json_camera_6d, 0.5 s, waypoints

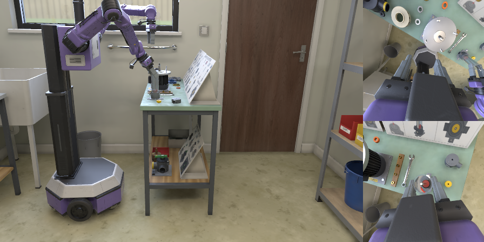R -170 -292 1859, 49 71 51, 45 29 -84, 44. L -221 -573 2130, -2 95 32, 39 30 -87, 60. Base. Camera 1248, 2 -95 -32
{"right": {"position": [-0.170, -0.292, 1.859], "rotation": [0.743, -0.646, 0.177, 0.453, 0.290, -0.843], "gripper": 0.044}, "left": {"position": [-0.221, -0.573, 2.130], "rotation": [0.923, -0.105, 0.371, 0.385, 0.298, -0.873], "gripper": 0.060}, "base": [0.000, 0.000, 0.000]}

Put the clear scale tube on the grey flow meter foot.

{"right": {"position": [-0.171, -0.288, 1.861], "rotation": [0.738, -0.650, 0.184, 0.460, 0.284, -0.841], "gripper": 0.034}, "left": {"position": [-0.221, -0.573, 2.130], "rotation": [0.923, -0.105, 0.371, 0.385, 0.299, -0.873], "gripper": 0.060}, "base": [0.000, 0.000, 0.000]}
